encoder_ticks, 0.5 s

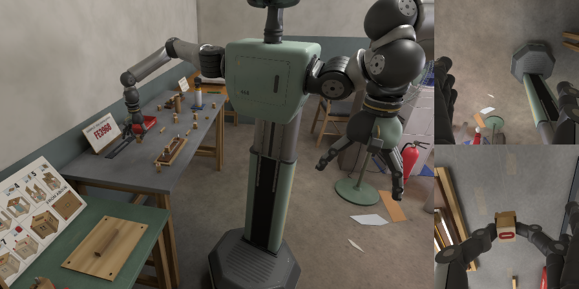R joints 82 118 -108 100 -64 -1 142, 166 -666 118, -1 -1 -100, 34 -94 1, 15, tips 0 -18 144, 23 78 145, 0 15 145, -23 78 145. L joints 160 56 -142 119 -85 34 -132, 419 362 430, 0 0 -100, 0 -100 0, 126, tips 0 76 145, 23 -74 147, 0 -74 147, -23 -74 147. Torso joints 865. Base. Camera 944 340 757, -73 -47 -50, -54 84 0
2976,3388,821,3189,1315,2035,3662,15,0,-18,144,23,78,145,0,15,145,-23,78,145,3873,2681,430,3404,1086,2437,546,126,0,76,145,23,-74,147,0,-74,147,-23,-74,147,865,0,0,2048

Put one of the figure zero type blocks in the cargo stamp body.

2962,3434,815,3224,1322,2040,3648,0,0,6,133,23,78,145,0,-22,123,-23,78,146,3874,2682,430,3405,1085,2437,546,126,0,76,145,23,-74,147,0,-74,147,-23,-74,147,865,0,0,2048
